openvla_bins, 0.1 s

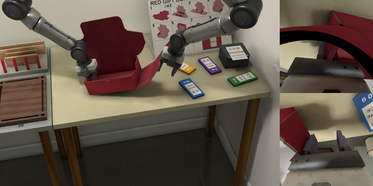R 119 -105 1819, -30 69 66, 94 34 8, 56. L -225 -61 1932, 27 76 59, 95 -11 -30, 9. Base. Camera 1216, -3 -77 -64

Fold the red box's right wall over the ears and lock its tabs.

122 129 130 128 128 128 153 129 128 128 130 123 134 0 128 128 128
